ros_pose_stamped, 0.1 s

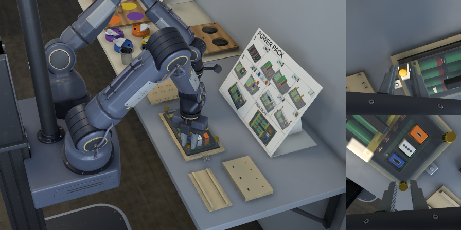R 404 -146 58, 0 0 -100, 70 -72 0, 24. L 513 74 57, 0 0 -100, -41 -91 0, 24. Base. Camera -120 -1261 1169, 30 72 -63, 93 -37 2
right_pose: {position: {x: 0.4042, y: -0.1457, z: 0.0575}, orientation: {x: 0.926, y: 0.377, z: 0.000, w: 0.001}}
right_gripper: {position: 0.0240}
left_pose: {position: {x: 0.5126, y: 0.0739, z: 0.0571}, orientation: {x: -0.978, y: 0.211, z: 0.001, w: 0.000}}
left_gripper: {position: 0.0240}
base: {forward: 0.0000, left: 0.0000, turn_left: 0.000}

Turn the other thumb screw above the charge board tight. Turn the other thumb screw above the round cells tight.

right_pose: {position: {x: 0.4042, y: -0.1454, z: 0.0573}, orientation: {x: 0.794, y: 0.607, z: 0.000, w: 0.000}}
left_pose: {position: {x: 0.5127, y: 0.0743, z: 0.0573}, orientation: {x: -0.998, y: -0.057, z: 0.001, w: 0.000}}
left_gripper: {position: 0.0245}
base: {forward: 0.0001, left: -0.0002, turn_left: 0.000}
